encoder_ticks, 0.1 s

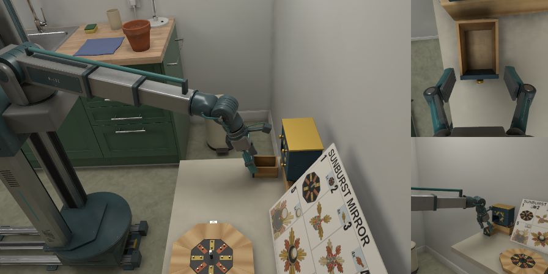R joints 19 83 156 156 6 -62 -16, 860 -254 870, 37 -3 -93, -8 -100 0, 76. Torso joints 683. Camera 788 -1045 1619, -8 78 -62, 100 3 -9
2263,2995,156,156,2117,1340,1862,76,683

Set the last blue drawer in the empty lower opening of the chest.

2262,2980,159,159,2117,1355,1861,76,683
